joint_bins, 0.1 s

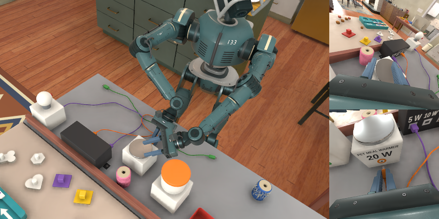R joints 95 17 -124 94 -137 66 112, 581 -95 47, 69 -15 -71, -21 -98 1, 11. L joints 97 -3 -145 42 -130 -30 87, 698 -82 151, 44 -80 -41, -83 -54 17, 43. Torso joints 377. Base. Camera 1310 150 1097, -65 -20 -73, -40 91 12

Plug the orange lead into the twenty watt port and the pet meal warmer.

128 128 128 128 128 128 128 1 126 127 128 125 128 128 128 99 128 128 128 128
